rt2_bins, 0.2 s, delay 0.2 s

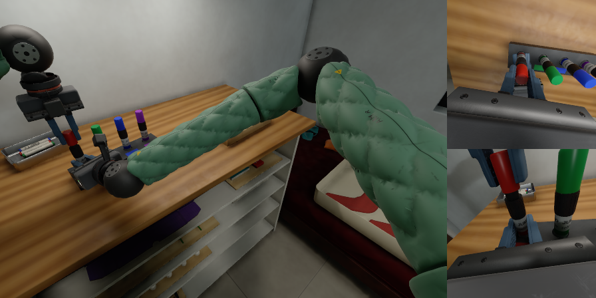R 607 399 57, 52 83 -18, 85 -53 0, 21. L 606 397 139, 0 0 -100, 65 -76 0, 22. Base. Camera 148 5 437, 80 -1 -59, -1 -100 0

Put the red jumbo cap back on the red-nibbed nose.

0 128 128 128 128 128 128 254 128 128 123 128 128 128 254 128 128 128
